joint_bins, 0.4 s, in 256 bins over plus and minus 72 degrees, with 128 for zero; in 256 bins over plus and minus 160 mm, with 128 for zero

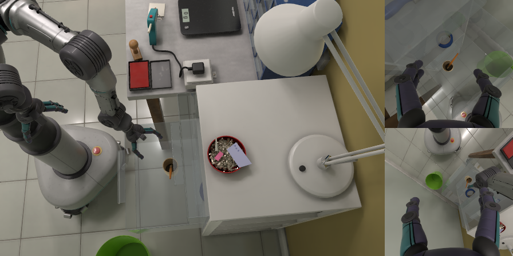R joints 144 -8 54 92 -27 -63 -26, 272 50 1056, 0 0 -100, 0 100 0, 83, tips 0 -50 96, 8 49 97, -8 49 97. L joints 95 8 8 94 15 37 62, 395 206 768, 59 11 -80, 0 -99 -14, 73, tips 0 42 96, 8 -42 97, -8 -42 97. Torso joints 347. Camera 693 58 1721, -23 27 -93, 77 64 0

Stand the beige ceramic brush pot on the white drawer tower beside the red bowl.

128 128 128 128 128 128 128 255 128 128 128 128 128 128 128 128 128 128 128 128 128 128 128 128 223 128 128 128 128 128 128 128 128 128 99
